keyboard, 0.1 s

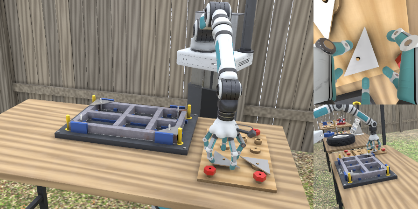R 247 569 991, -1 100 1, -100 -1 0, 81, tips 0 -53 147, 70 -23 147, 27 38 146, -27 37 147, -59 -19 147. Base. Camera 597, 1 35 94, 100 -2 0

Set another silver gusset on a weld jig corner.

> f1
